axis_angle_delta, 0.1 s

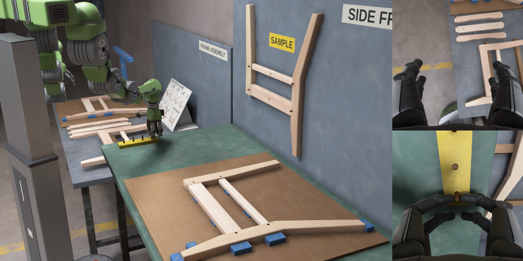R 542 96 850, 0 0 -100, 34 94 0, 10, tips 18 -13 131, 18 13 131, -18 13 130, -18 -13 130. L 329 689 1063, 22 43 -88, 89 -46 0, 126, tips 18 74 147, 18 -74 147, -18 -74 147, -18 74 147. Base. Camera -618 -1588 1646, 61 71 -36, 75 -66 -3

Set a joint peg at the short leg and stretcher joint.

right position: 0.0 0.0 -0.1; rotation: 0.25 -0.92 0.31 0.1; gripper: 0.3; thumb: 0.0 0.3 0.0; index: 0.0 -0.5 0.0; middle: 0.0 -0.5 0.0; ring: 0.0 0.5 0.0
left position: 0.0 0.0 0.0
base: 0.0 0.0 0.0
